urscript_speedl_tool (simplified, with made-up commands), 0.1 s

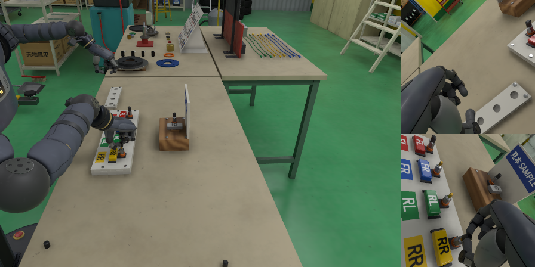R -234 556 808, 4 100 4, 59 -6 80, 1, tips 17 34 106, 19 56 108, 7 45 63, -10 42 56, -22 41 51. L -400 498 1286, 6 100 0, -100 6 2, 14, tips 17 -27 106, 18 -67 108, 7 -44 74, -10 -40 66, -21 -39 60. Base. Camera 621, 2 52 85, 100 -3 0

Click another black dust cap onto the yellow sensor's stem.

right: speedl(in_tool([0.001, -0.001, 0.032, 0.00, 0.00, 0.00]), a=5)
right: rq_move(255)
right: set_thumb([0.000, 0.000, 0.000])
right: set_index([0.000, 0.000, 0.000])
right: set_middle([0.000, 0.000, 0.000])
right: set_ring([0.000, 0.000, 0.000])
right: set_little([0.000, 0.000, 0.000])
left: speedl(in_tool([0.000, 0.000, 0.000, 0.00, 0.00, 0.00]), a=5)
left: rq_move(219)
left: set_thumb([0.000, 0.000, 0.000])
left: set_index([0.000, 0.000, 0.000])
left: set_middle([0.000, 0.000, 0.000])
left: set_ring([0.000, 0.000, 0.000])
left: set_little([0.000, 0.000, 0.000])
set_base([0.000, 0.000, 0.00])
